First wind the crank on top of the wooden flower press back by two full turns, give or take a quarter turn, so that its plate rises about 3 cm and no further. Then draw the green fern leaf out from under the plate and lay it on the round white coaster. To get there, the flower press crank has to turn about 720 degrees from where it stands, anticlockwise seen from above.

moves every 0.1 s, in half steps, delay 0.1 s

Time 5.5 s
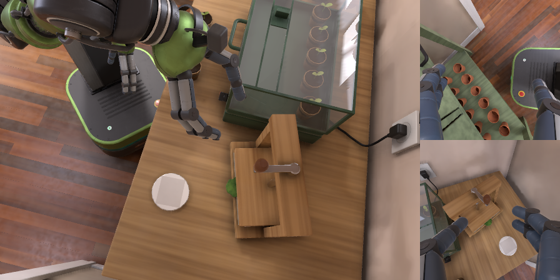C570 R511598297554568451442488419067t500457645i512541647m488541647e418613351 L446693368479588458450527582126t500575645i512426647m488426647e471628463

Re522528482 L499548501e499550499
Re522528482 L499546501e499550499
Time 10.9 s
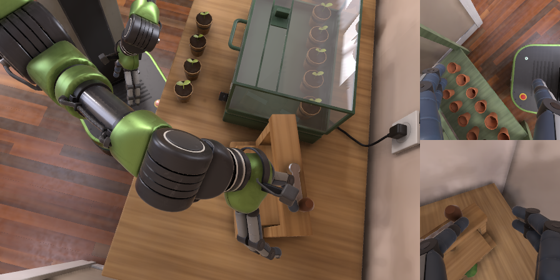C570 R536620257558564450442489419066t500459646i512541647m488541647e434605328 L446711368479588458450527582126t500575645i512426647m488426647e471648463

R598498551489500488500t500499500
R581496577t500498500
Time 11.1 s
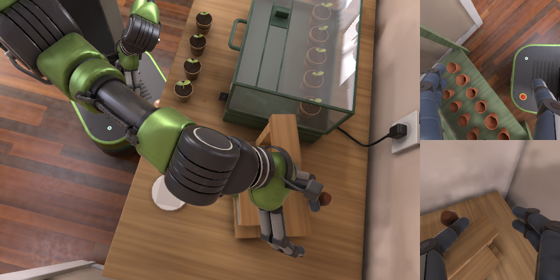C570 R546620257560560447441488420065t500459646i512541647m488541647e438600329 L446711368479588458450527582126t500575645i512426647m488426647e471648463

R559498595497500497500
R529496607503500503500t500497500
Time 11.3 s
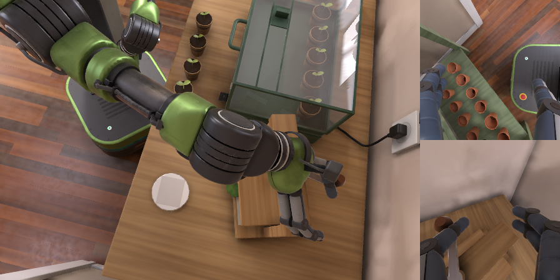C570 R554620263561557446441487420065t500459646i512541647m488541647e442598332 L446711368479588458450527582126t500575645i512426647m488426647e471648463

R502498610507500507500
R471498607511500512500
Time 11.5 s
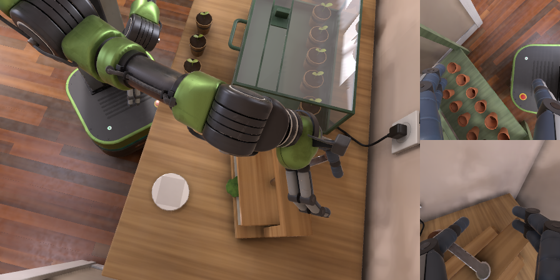C570 R558620274561558446441488420065t500460646i512541647m488541647e443601337 L446711368479588458450527582126t500575645i512426647m488426647e471648463

R446502597511500514500t500496500
R419500571510500513500
